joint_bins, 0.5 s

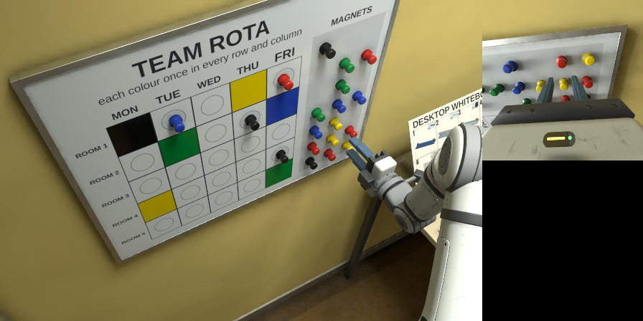R joints 23 46 118 -44 -78 -79, 685 -98 1046, 94 34 -1, -1 1 -100, 35. Torso joints 576. Camera 19 246 1880, 63 -5 -78, -13 -99 -4

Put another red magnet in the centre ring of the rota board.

135 134 112 120 134 137 82 128
